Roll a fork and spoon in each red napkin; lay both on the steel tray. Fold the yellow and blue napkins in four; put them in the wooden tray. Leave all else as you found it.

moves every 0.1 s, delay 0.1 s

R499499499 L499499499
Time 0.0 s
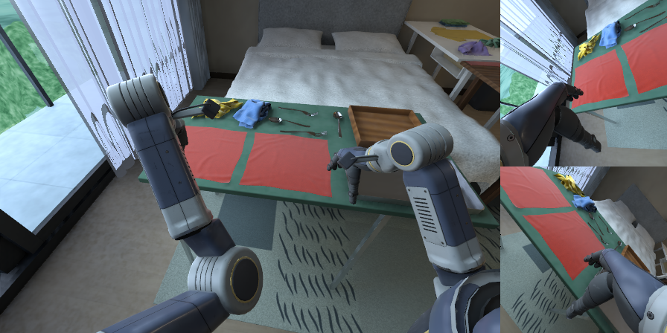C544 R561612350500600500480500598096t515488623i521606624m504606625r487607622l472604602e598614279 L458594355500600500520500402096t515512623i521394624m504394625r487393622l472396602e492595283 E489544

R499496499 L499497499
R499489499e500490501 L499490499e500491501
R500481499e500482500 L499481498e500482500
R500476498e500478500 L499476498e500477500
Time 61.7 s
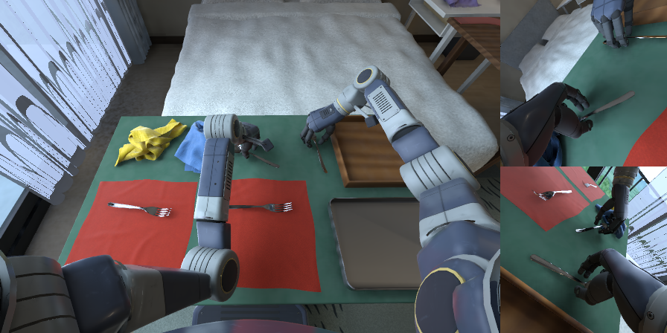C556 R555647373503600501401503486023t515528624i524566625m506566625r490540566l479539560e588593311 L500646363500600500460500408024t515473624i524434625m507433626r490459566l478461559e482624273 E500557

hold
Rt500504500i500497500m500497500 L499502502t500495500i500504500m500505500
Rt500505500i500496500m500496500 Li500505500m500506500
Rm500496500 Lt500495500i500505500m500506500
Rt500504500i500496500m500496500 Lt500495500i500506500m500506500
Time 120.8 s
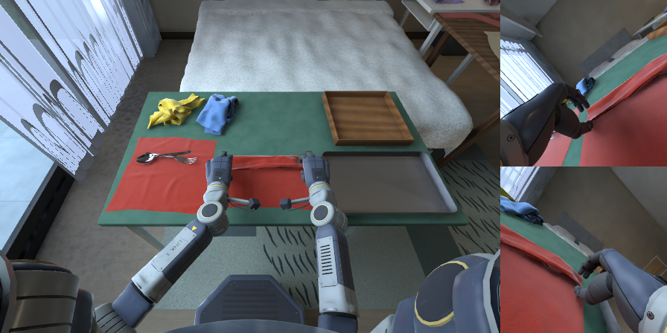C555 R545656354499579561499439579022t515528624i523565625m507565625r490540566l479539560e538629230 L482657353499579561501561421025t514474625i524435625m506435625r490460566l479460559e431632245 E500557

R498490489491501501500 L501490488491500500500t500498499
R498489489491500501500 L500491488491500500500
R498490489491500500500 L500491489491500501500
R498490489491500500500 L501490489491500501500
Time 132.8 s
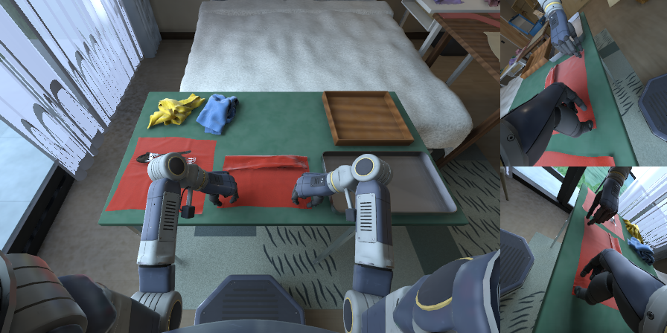C555 R541661324499600501403499523010t515528624i515563626m506543575r490540566l479539560e561634255 L482660324501600500403501474011t515473625i516437626m506457574r490460566l479461559e455634255 E500557

R497505503t500504500i501493500 L502506503t500492499i500507500
R497505503t500505500i501492499 L502506503t500494500i500507500
R497505503i501492499 L501505503t500495500i501507500
Rt500505500i501492499 L500506503t500495500i501507499
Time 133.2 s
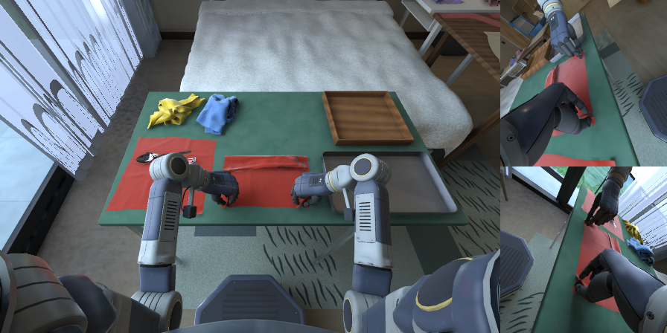C555 R540661324498600501403498523001t515533624i516557626m506543575r490540566l479539560e561634255 L484661325502600500403502474000t515465625i516445626m506457574r490460566l479461559e455634255 E500557

R498505503t500505500i501493499 L501506503t500494499i501507498
R497505503t500505500i501494498 L502506503t500493499
R496505503t501505500 L502505503t500492499
Rt501506498i501494498m500500499r500500499 Lt501492498i501506498
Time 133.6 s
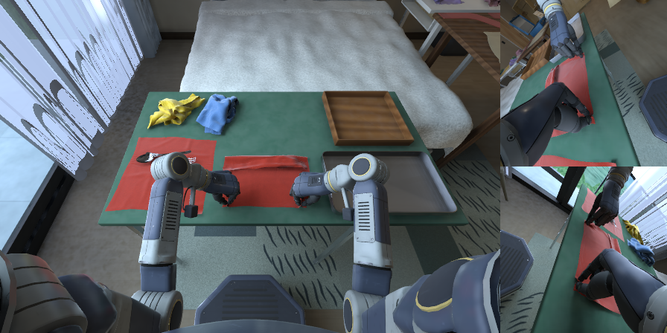C555 R540661325499600501403498523000t514536625i517551625m506543575r490540566l479539560e561634255 L484660325501600500403501474000t515464625i517450625m506457574r490460566l479461559e455634255 E500557

Rt502517493i503484493m500500497r500500497l500500498 Lt502481493i503517493m500500497r500499498l500499498
Rt503527488i505474487 L499506503t503471487i505527486r500500497l501500497
Rt504530486i506472485m500500497r500500497l500500497 Lt504467485i506529484m500500497r500500497l501500497
Rm500500497r500500497 Lm500500497r500500497l501499497
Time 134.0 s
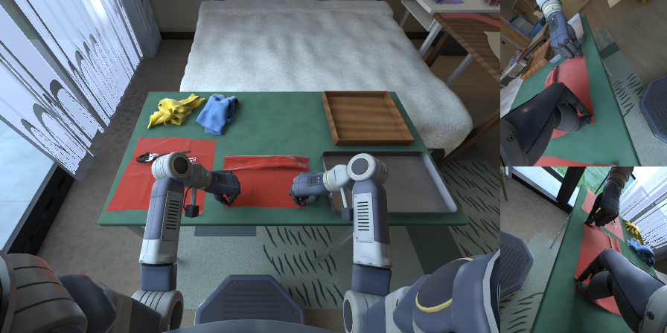C555 R539661324499600501403499523000t514537625i517550625m506543572r490540564l479539558e561634255 L485660325501600500403501475000t515464625i517451625m506457572r490460563l479461557e455634255 E500557

Rm500500497r500500497l501500498 Lm500500497r500500497l501500498
Rm500500497r500500497l501501498 Lm500500497r500500497l500500498
Rm500500497r500500497l500501498 Lm500500497r500500497l500500498
Rm500500497l500500498 Lm500500497l500500498
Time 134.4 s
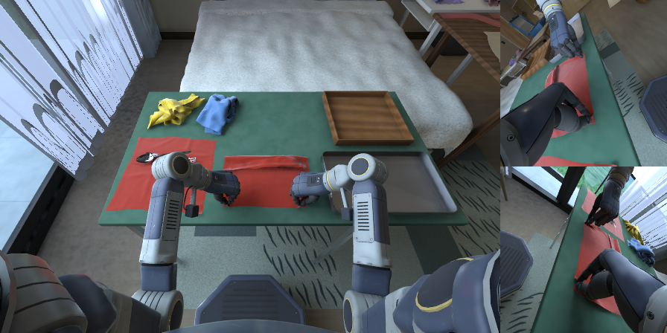C555 R539661325499600501403498523000t514537625i517549625m506544568r490540560l479540555e561634255 L485660325501600500403501474000t515463625i517451625m506456568r490460560l479461554e455634255 E500557

R499503503m500500497r500501497l500500498 L499504503m500500497r500499498l500499498
R499501504m500500497l500501498 L499502504m500500497r500499498
R499499505m500501498l500501498 L499500505l500499499
R499495506m500501498r499501499 L499496506m500499498r499499499l500499499
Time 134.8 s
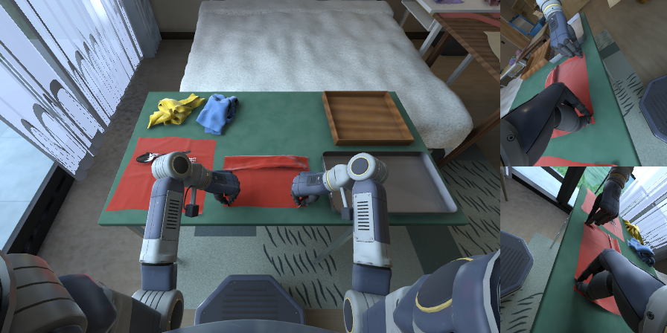C555 R539660325499600500403498523000t515537625i517549625m506544564r491541557l479541552e561634255 L484660325501600500403501475000t515463625i517451625m506456564r490459557l479460552e455634255 E500557

R500493506l500501499 L498494506
R500493506r499501499 L498493507m500499499r500499499l500499499
R500494506r500502499 L499494506r500498499
R500494506 L499494507
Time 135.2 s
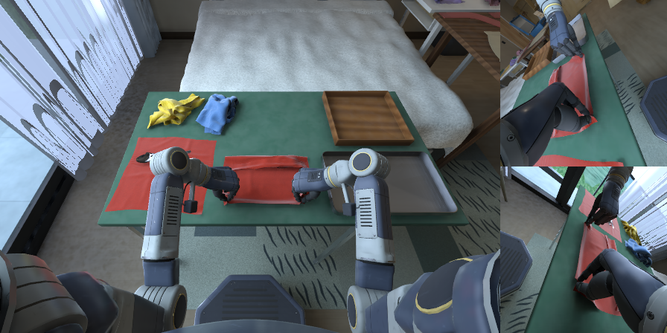C555 R539657326498600501403498523000t515537625i517549625m506545563r490542556l478542551e564634258 L484657327501600500403501475000t515463625i517451625m506455563r490458556l478458551e457634258 E500557

R500495506 L499495506
R500496506 L499497505
R500498504 L499499505
hold
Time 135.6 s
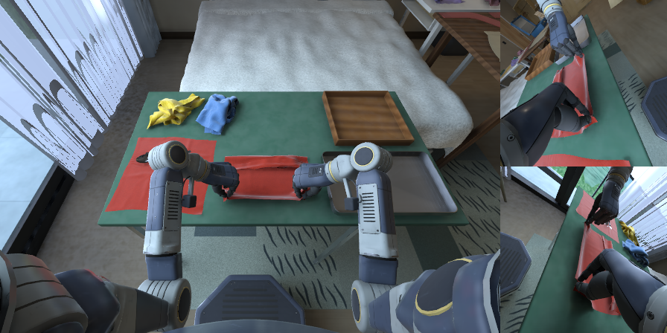C555 R539654328498600501403498523000t515537625i517549625m506545563r490543556l478542551e566633260 L484654328501600500403501474000t515463625i517451625m506455563r490457556l478458551e459633260 E500557

L499502502
hold
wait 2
R499500505 L499500505
R499497508 L499497508
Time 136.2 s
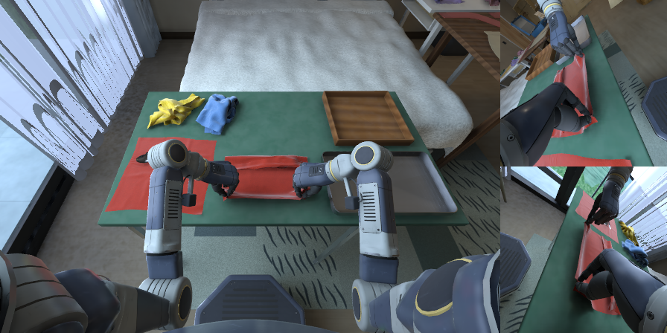C555 R539654328498600501403498523000t515537625i517549625m506545563r490543556l478542551e566633261 L484654328501600500403501475000t515463625i517451625m506455563r490457556l478458551e459633261 E500557

R500494511 L499495511
R501492514 L500493513
R500490517 L499490514
R500489518 L499488516
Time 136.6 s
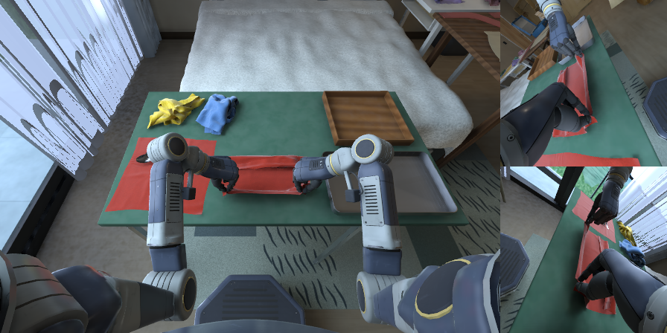C555 R539650332498600501403498523000t515537625i517549625m506545563r490543556l478542551e571631267 L484650332501600500403501475000t515463625i517451625m506455563r490457556l478458551e462632267 E500557

R500488518 L499488518
R500488519 L499488518
R499489519 L499489518
R500489520 L499489520
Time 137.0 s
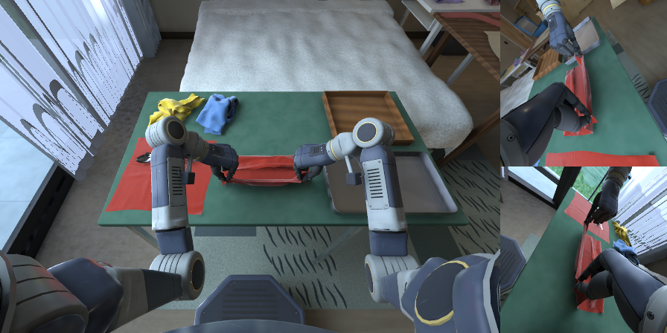C555 R539644340498600501403498523000t515537625i517549625m506545563r490543556l478542551e576628275 L483644339501600500403501474000t515463625i517451625m506455563r490457556l478458551e465629275 E500557

R500489520 L500489520
R500489520 L500489520
R499489520 L499489520
R499490520 L499489521
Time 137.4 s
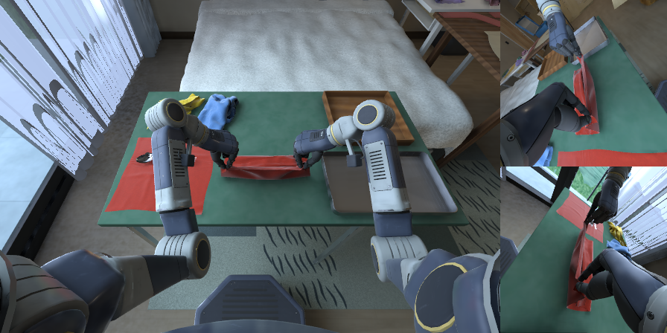C555 R539638347498600500403498523000t515537625i517549625m506545563r490543556l478542551e579623284 L483638346501600500403501474000t515463625i517451625m506455563r490457556l478458551e467625284 E500557

R500491520 L500491521
R500493521 L500494521
R500498522 L500499522501500499500e505495506
R499503523 L499502523
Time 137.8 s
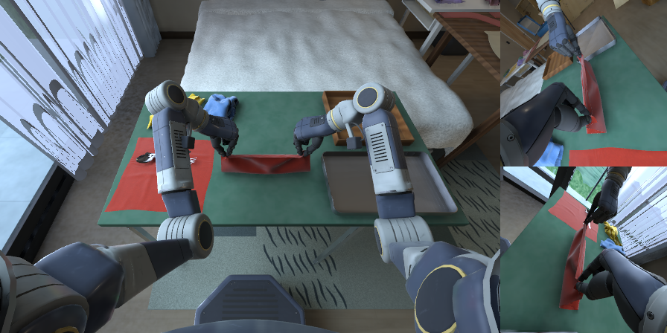C555 R539634355498600500403498523000t515537625i517549625m506545563r490543556l478542551e580618292 L483634354501600500403501475000t515463625i517451625m506455563r490457556l478458551e469620292 E500557

R499505524 L499505524
R500506524 L499506525
R500507523 L500507524
R500508523e503495503 L500508524
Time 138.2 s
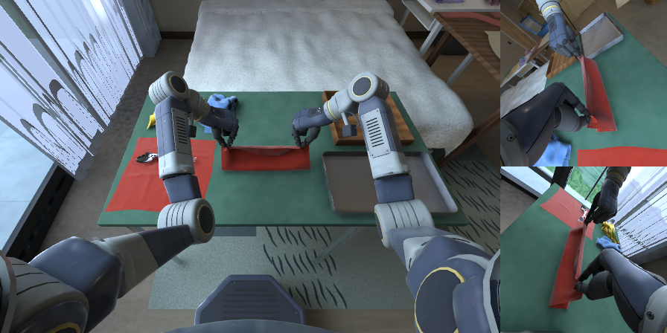C556 R539635364498600500403498523000t515537625i517549625m506545563r490543556l478542551e579614298 L483636364502600500403502475000t515463625i517451625m506455563r490457556l478458551e468616298 E500557

R499510523 L500510523
R499513521 L500513521
R500516520 L499516520
R500517520 L499517520
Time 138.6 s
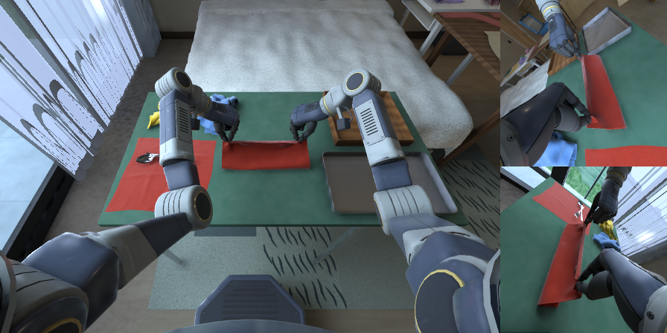C556 R539640373498600500403498523000t515537625i517549625m506545563r490543556l478542551e578610303 L483640372502600500403502475000t515463625i517451625m506455563r490457556l478458551e466612302 E500557

R499518519 L500518519
R500519518 L500518518
R500520516 L500520517
R500521514 L499521515
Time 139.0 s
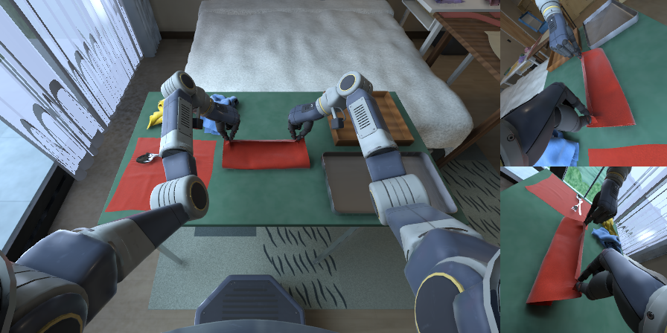C556 R539647379498600500403498523000t515537625i517549625m506545563r490543556l478542551e575607307 L483647378502600500403502475000t515463625i517451625m506455563r490457556l478458551e464609306 E500557

R500520512 L500521512
R501519510 L500519510
R500515508 L500515508
R500512507 L500511507
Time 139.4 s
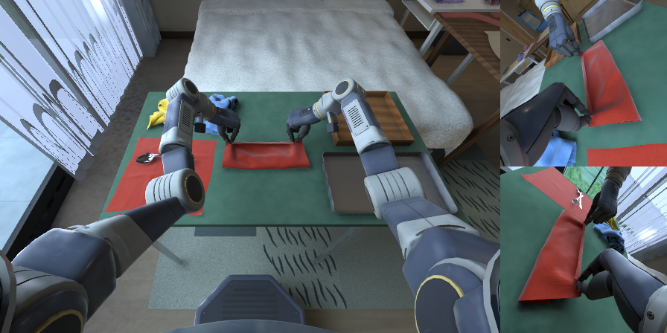C556 R539654382498600500403498523000t515537625i517549625m506545563r490543556l478542551e573606308 L483654381502600501403502475000t515463625i517451625m506455563r490457556l478458551e462607307 E500557

L500507506
hold
hold
hold
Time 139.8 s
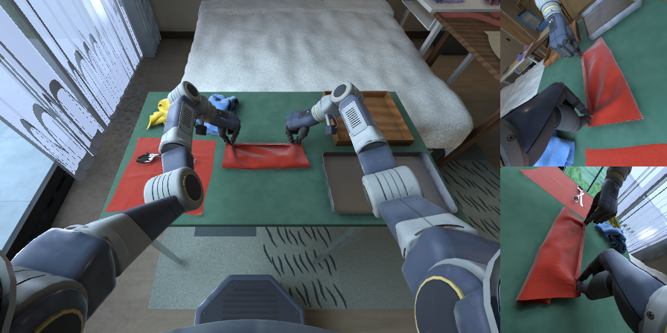C556 R539656382498600501403498523000t515537625i517549625m506545563r490543556l478542551e573606309 L483656382502600501403502475000t515463625i517451625m506455563r490457556l478458551e462607308 E500557

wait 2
R501505505 L500505506
R501507504 L499506507
R500508504 L499507508
R501508505 L500509508
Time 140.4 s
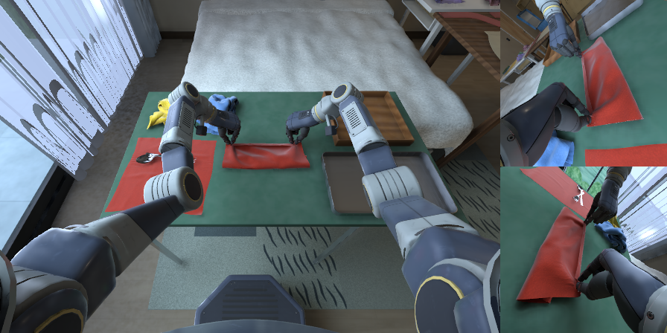C556 R539657382498600501403498523000t515537625i517549625m506545563r490543556l478542551e573606309 L483657382502600501403502475000t515463625i517451625m506455563r490457556l478458551e462607308 E500557

R501509505 L500511508499500500500
R501509505 L500510508
R500508505 L501509508
R501506505 L501508508
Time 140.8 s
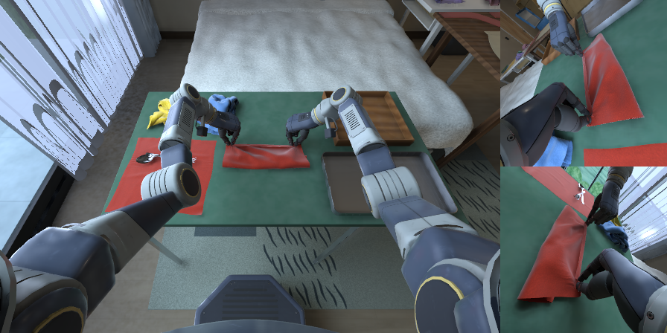C556 R539659382498600501403498523000t515537625i517549625m506545563r490543556l478542551e572606309 L483660383502600500403502475000t515463625i517451625m506455563r490457556l478458551e461605310 E500557

R501505505 L500506507
hold
hold
hold
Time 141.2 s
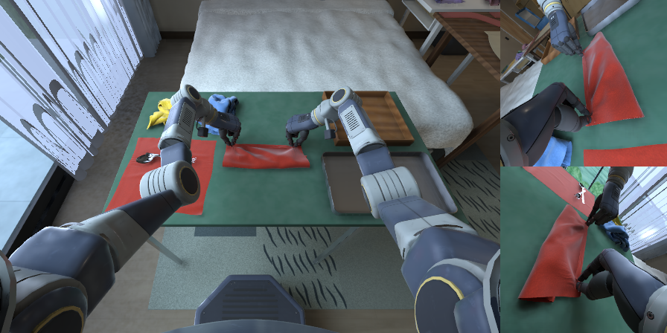C556 R539660382498600501403498523000t515537625i517549625m506545563r490543556l478542551e572606309 L483660383502600500403502475000t515463625i517451625m506455563r490457556l478458551e460605310 E500557

hold
R501503505t504527489i505476488m500500501r500500501 L499503507t503471487i505526486m500500501r500500501l500500501
R502503506t502513495i502492496m500499505r500498503l500500502 L498502507t502486494i502509495m500501505r500502503l500500503
R503503506t501496499i499511500m500501507r500499505l501498504 L497502507t501504499i499490500m500501509r500503506l501502506
R503502506t500490500i498518500m500499509r500498505l501497507 L497503507t500511499i498483500m500499508r500502508l501502507
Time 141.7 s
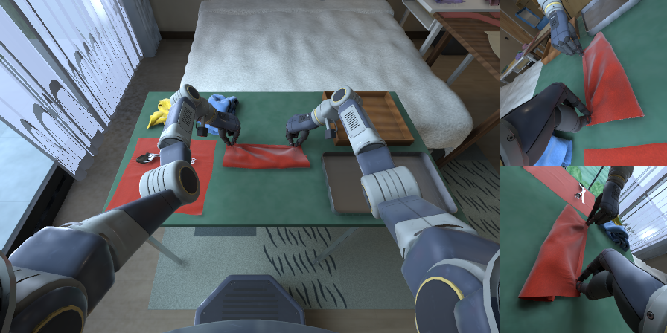C556 R540660382498600501403498523000t515537624i517552625m506544567r490542559l478541553e572606309 L482660384502600500403502475000t515462624i517448625m506456568r490459559l478459554e460605310 E500557

R503502506t500487500i497519500m500499507r500499504 L497503507t500514500i498482500m500500503
R503502506t500491500i498511500m500500502r500500502l500499504 L498503507t500509500i499489500m500500502r500500504l500501503
R502502506t500497500i499503500m500500501r500500502 L498503507t500503500i499497500
R502503506i500499500m500500501r500500502 L499503507m500500502
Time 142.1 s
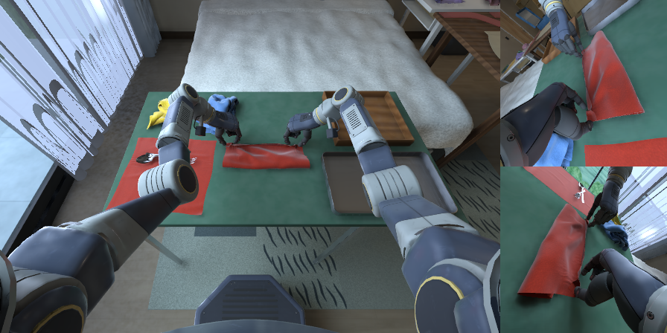C556 R541659383498600501403498523015t515526624i515569625m506544573r490541563l479539559e573605309 L481660384502600500403502475016t515474624i515432625m506456572r490460566l478461559e459604311 E500557

Rr500500502 Lt500499500
Rr500500502 L500503506m500500502
hold
R501503505
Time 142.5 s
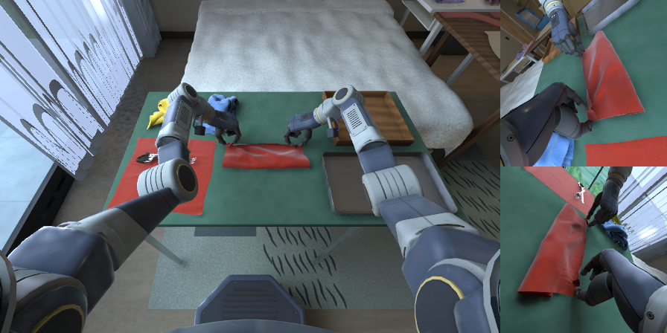C556 R541659383498600501403498523015t515526624i515568625m506543574r490541566l479539559e573605309 L481659384502600500403502475015t515474624i515432625m506456574r490460566l478461559e459604311 E500557

L500504506
hold
L500503507
L499502507
hold
L500503506
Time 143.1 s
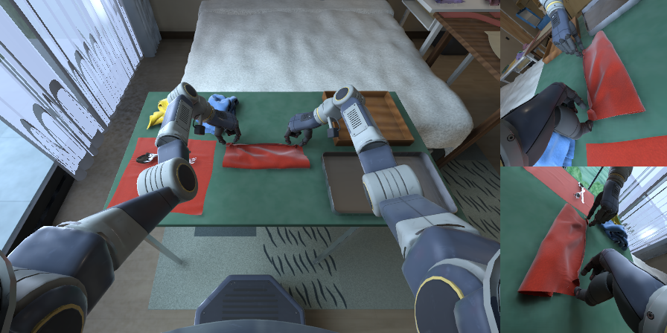C556 R541659383498600501403498523015t515526624i515568625m506543574r490541566l479539559e573605309 L481659384502600500403502475015t515474624i515432625m506456574r490460566l478461559e459604311 E500557

hold
hold
R500499505 L499500506
R500495505 L498495506
R500491505 L497490506
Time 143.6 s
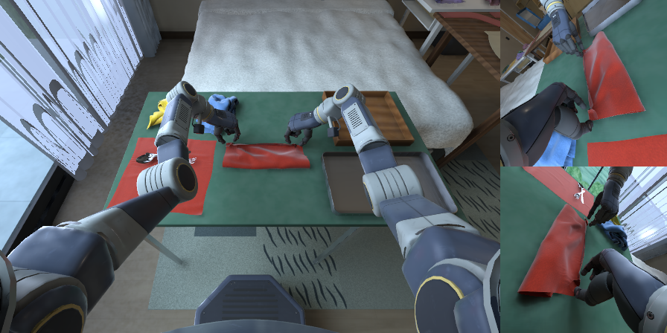C556 R541657383498600501403498523015t515526624i515568625m506543574r490541566l479539559e573605309 L480657385502600500403502475015t515474624i515432625m506456574r490460566l478461559e459604311 E500557

R500488504 L496486506
R499487501500502500500 L493485504500498500500
R499488497500505500500 L489485501500497500500
R497489494499507500500 L485486497499496500500
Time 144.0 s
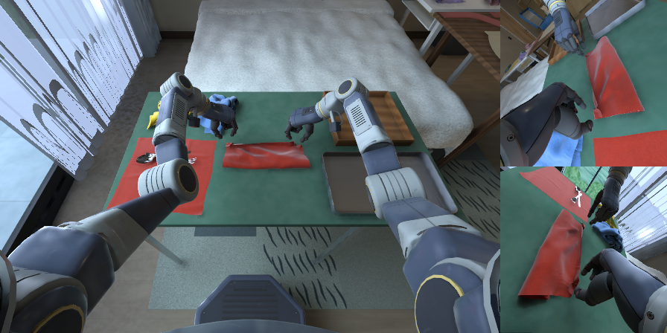C556 R541651381498600501404498527015t515526624i515568625m506543574r490541566l479539559e575607307 L477650384501600501404502472015t515474624i515432625m506456574r490460566l478461559e460605310 E500557

R496490493499508499500 L482487495499495500500
R496492492499508499500e510520475 L481489495500495500500e507518484
R496493492499508500500e509519475 L481489495500496501500
R495493492499508500500e506518476 L480488495499496501500
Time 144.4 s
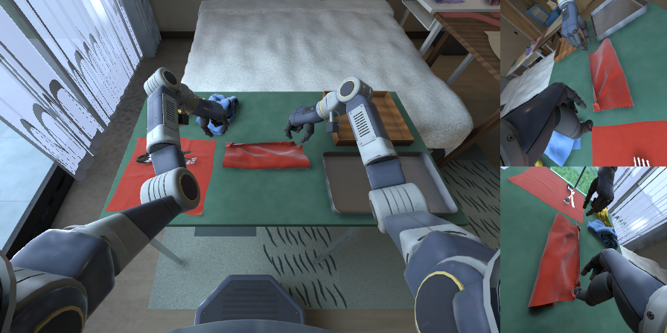C556 R539646377499600500408499538015t515526624i515568625m506543574r490541566l479539559e577612301 L470643380501600501406501466015t515474624i515432625m506456574r490460566l478461559e460609307 E500557

R496493492500508500500 L480488495499495500500
R496494493500507500500 L482490496499495500500
R497495494499506500500 L485492497499497500500
R498497497499505500500 L489494498499498500500
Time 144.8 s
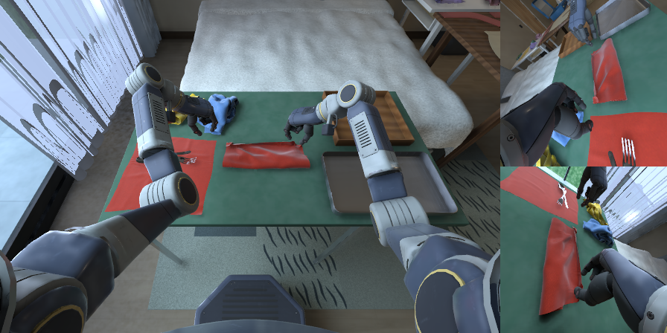C555 R538642372499600500413499549015t515526624i515568625m506543574r490541566l479539559e578616296 L462637377501600500408501460015t515474624i515432625m506456574r490460566l478461559e459610306 E500557

R498499499499504500500 L492496500500498500500
hold
R500502502 L498502503
hold
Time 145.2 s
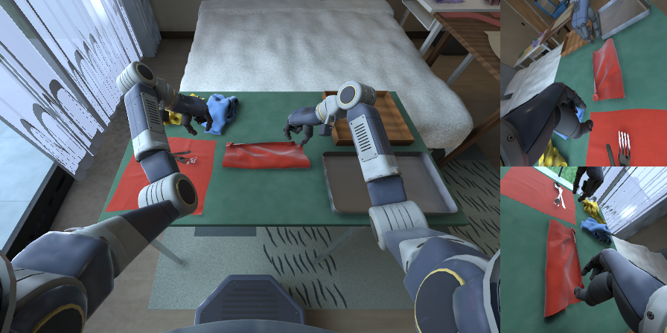C556 R538641371500600500414500552015t515526624i515568625m506543574r490541566l479539559e578617295 L460636375500600500409501458015t515474624i515432625m506456574r490460566l478461559e459611306 E500557

hold
hold
hold
L500502503
L501503503
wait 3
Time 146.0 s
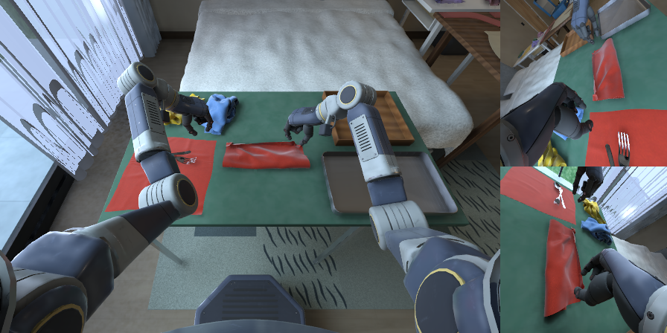C556 R538641371500600500414500552015t515526624i515568625m506543574r490541566l479539559e578617295 L460636375500600500409501458015t515474624i515432625m506456574r490460566l478461559e459611305 E500557

Ri500500501
Rt500494501i500508502m499501505r500499503l500500501
Rt500481502i501518502m498509529r500498518l502496509
Rt500469500i504529500m497536547r497518546l500505533
Rt500469497i502527497m497559541r496552552l496535547
Ri505519497m500553521r496565533l491565532
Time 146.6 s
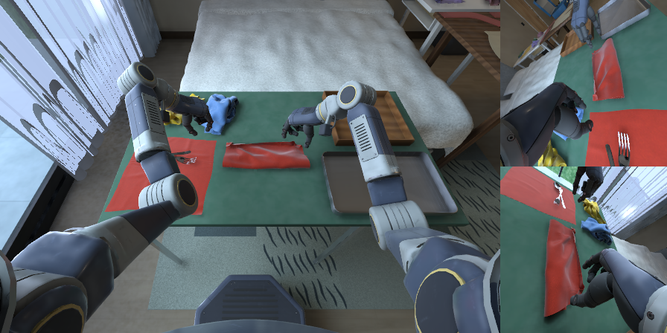C556 R538641371500600500414500552075t515497625i518598626m503576622r488557613l478544595e578617295 L460636375500600500409501458015t515474624i515432625m506456574r490460566l478461559e459611305 E500557

Rm501526503r500548509l492557509
Rm501510500r501519498l498530495
Rr501507499l500511495
Rm500503500
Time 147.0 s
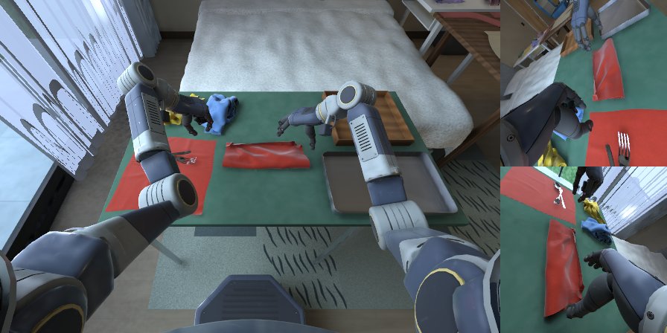C556 R538641371500600500414500552096t515488623i521606624m504606626r487604622l472601604e578617295 L460636375500600500409501458015t515474624i515432625m506456574r490460566l478461559e459611305 E500557

R499503503t500512502i500489502m500494500r500494500l500495503
R497503503500502500500t500517502i500483502m500488500r500488500l500490505 L498502503
R494503502500505500500t500510502m500489500r500489500l500490504 L496502503499499500500
R492503500500508499500t500505500i500497499m500489499r500490500 L495503504
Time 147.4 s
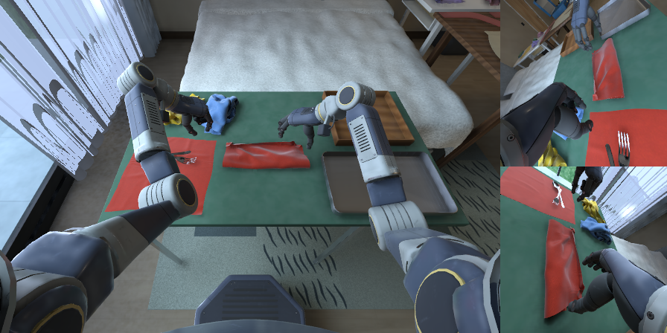C556 R536641371499600500416500555076t515502625i521591626m504596626r487595622l472593608e577618294 L460636375500600500409500458015t515474624i515432625m506456574r490460566l478461559e458611305 E500557

R490503500500510499500t500503500i500498500m500496500r500496500 L494502504500499500500
R487503500500513500500i500499500m500496500r500496500 L492502503500498500500
R486504500500514500500t500503500i500497500 L491502503
R486504499500514500500t500499500i500501500m500499500r500500499 L491502503500498500500
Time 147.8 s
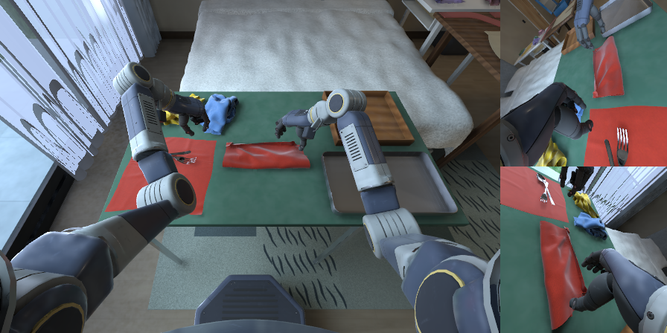C556 R531642370500600500428500569070t515504625i521589626m504590625r487590622l472591608e574621291 L457636375500600500410500456015t515474624i515432625m506456574r490460566l478461559e457611306 E500557

R486504500500514500500t500506500i500497500m500498500r500500499 L492502504500498500500
R485504500500514500500t500499500i500501500m500499500 L492503503
R486505499500515500500t500505500i500497500m500498500r500499500 L492502503500498500500
R486505499500515500500t500498500i500501500m500501500 L491502504
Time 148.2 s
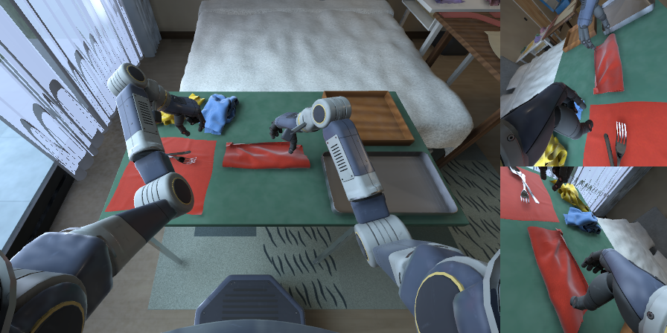C556 R526643369500600500445500583066t515506625i521588626m504588625r487590621l472591608e570624288 L453636375500600500411500454015t515474624i515432625m506456574r490460566l478461559e456611306 E500557

R486505499500514500500m500501500 L491502504499498500500
R485506499500514500500m500501500 L492502503499498500500
R485508499500514500500 L491502503500498500500
R486509499500514500500 L490502503500498500500
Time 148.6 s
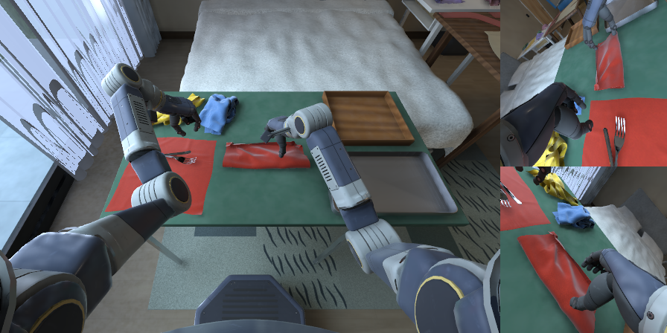C556 R519645367500600500464500593068t515505625i521588626m504589625r487589621l472591608e566626286 L450636375500600500413500451015t515474624i515432625m506456574r490460566l478461559e455611306 E500557

R486510498500514500500 L490502503500497500500
R486512498500514500500 L490502504500497500500
R486512498500514500500 L490502504500497500500
R487511498500513500500 L491502503
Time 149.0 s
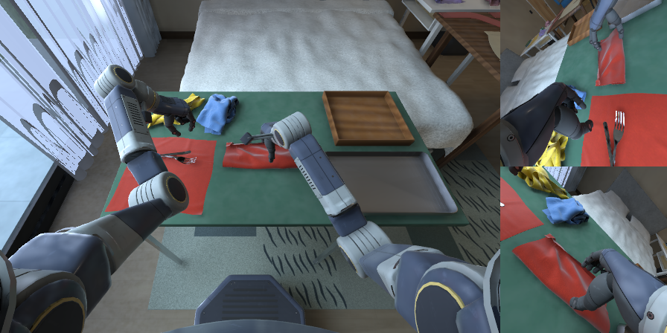C555 R514649366500600501485499599068t515505625i521588626m504589625r487589621l472591608e562627286 L445636375500600500415500448015t515474624i515432625m506456574r490460566l478461559e453611306 E500557

R489510499500511499500 L492502503500498500500
R492508500500508499500 L494502503
R495506501500505500500 L496502503
R497504501
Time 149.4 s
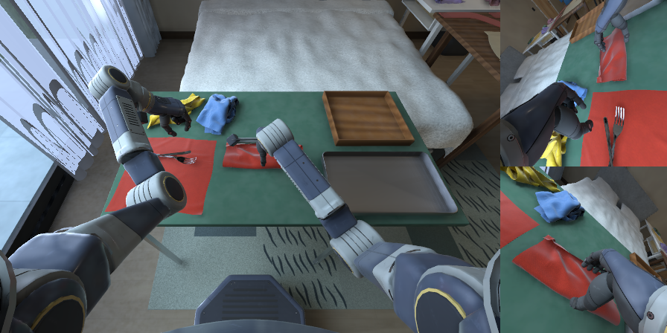C556 R510651365500600501498499600068t515505625i521588626m504589625r487589621l472591608e560627286 L443636375500600500416500446015t515474624i515432625m506456574r490460566l478461559e453611306 E500557

hold
hold
R500504502
R500507502
R500510502
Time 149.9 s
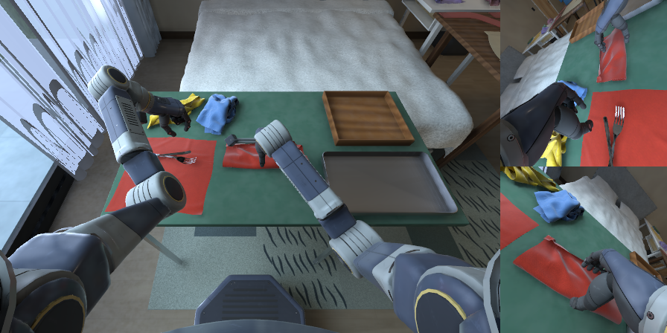C556 R510652365500600501498499600068t515505625i521588626m504589625r487589621l472591608e559627285 L443636375500600500416500446015t515474624i515432625m506456574r490460566l478461559e452611306 E500557

R499511501
R499513501
R500515501
R500514502
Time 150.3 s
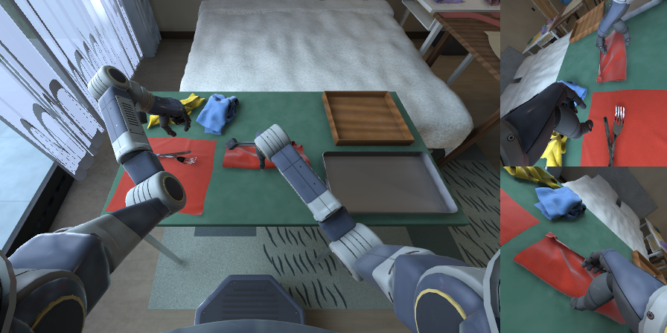C556 R510656364500600501498499600068t515505625i521588626m504589625r487589621l472591608e559628284 L443636375500600500416500446015t515474624i515432625m506456574r490460566l478461559e452611306 E500557

R500512502
R500510501
R500508501
R499505502
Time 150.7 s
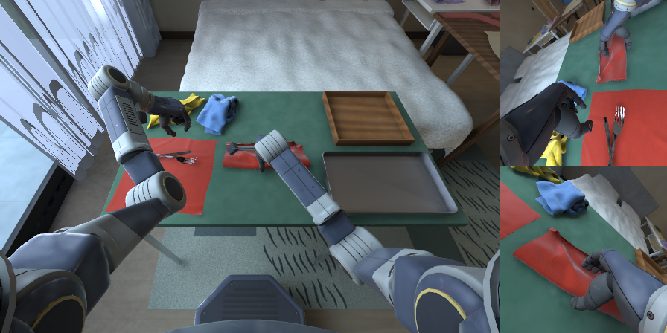C556 R510660364500600501498499600068t515505625i521588626m504589625r487589621l472591608e559628282 L443636375500600500416500446015t515474624i515432625m506456574r490460566l478461559e452611306 E500557

hold
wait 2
R500503502
R500504502
R500505502
